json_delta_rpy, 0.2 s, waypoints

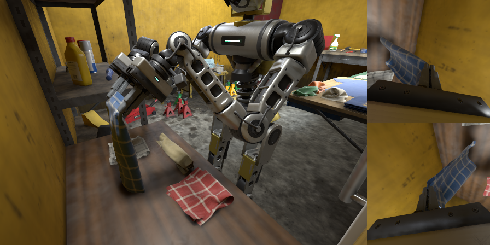R 565 -19 1103, 74 35 -57, -65 14 -75, 3. L 561 103 1102, 77 2 -63, 63 2 77, 3. Base. Camera 639 518 1269, -45 -76 -46, -85 52 -2

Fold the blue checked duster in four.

{"right": {"position": {"x": -18.9, "y": -0.9, "z": -12.9}, "rotation": {"roll": -0.5, "pitch": 0.5, "yaw": 0.0}, "grip": 0.00}, "left": {"position": {"x": -19.9, "y": 0.0, "z": -12.9}, "rotation": {"roll": 0.0, "pitch": 0.5, "yaw": 0.0}, "grip": 0.01}, "base": {"forward": -0.1, "left": 0.0, "turn_left": 0.0}}
